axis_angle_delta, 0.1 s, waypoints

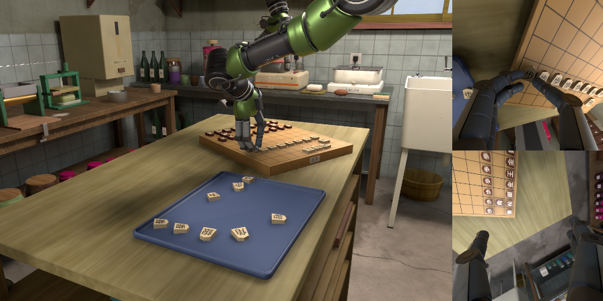R 745 -199 250, 26 0 -96, 96 -11 26, 126, tips 0 -75 146, 12 74 147, -12 74 147. L 590 124 57, -8 -21 -98, 0 -98 21, 13, tips 0 16 145, 12 -15 146, -12 -13 146. Base. Camera 81 911 349, 58 -75 -31, -79 -61 -1

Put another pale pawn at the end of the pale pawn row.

right position: 0.0 0.0 0.0
left position: 0.0 -0.1 -0.8; rotation: -0.36 -0.93 -0.07 0.2; gripper: 0.0; thumb: 0.0 -0.2 -0.1; index: 0.0 0.5 -0.2; middle: 0.0 0.0 0.0
base: 0.0 0.0 0.0
